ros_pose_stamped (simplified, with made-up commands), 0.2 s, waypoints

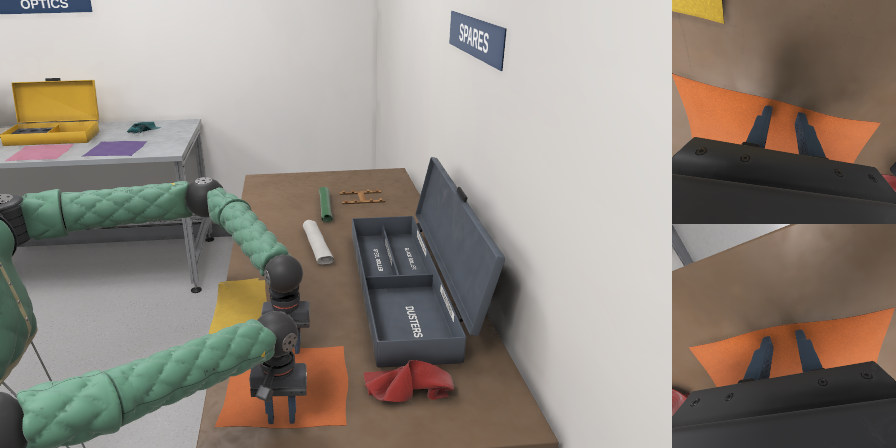R 844 -307 814, 0 1 -100, -100 3 0, 33. L 851 -72 814, 0 0 -100, 100 -3 0, 33. Base. Camera 928 -1254 1686, 4 91 -42, 100 -5 -2
right_pose: {position: {x: 0.8442, y: -0.3067, z: 0.8137}, orientation: {x: -0.697, y: 0.717, z: 0.002, w: 0.003}}
right_gripper: {position: 0.0328}
left_pose: {position: {x: 0.8513, y: -0.0719, z: 0.8137}, orientation: {x: 0.719, y: 0.695, z: -0.001, w: 0.000}}
left_gripper: {position: 0.0333}
base: {forward: 0.0000, left: 0.0000, turn_left: 0.000}

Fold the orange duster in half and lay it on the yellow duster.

right_pose: {position: {x: 0.8443, y: -0.3069, z: 0.8119}, orientation: {x: -0.697, y: 0.717, z: 0.002, w: 0.003}}
right_gripper: {position: 0.0238}
left_pose: {position: {x: 0.8515, y: -0.0721, z: 0.8121}, orientation: {x: 0.718, y: 0.696, z: -0.001, w: 0.000}}
left_gripper: {position: 0.0233}
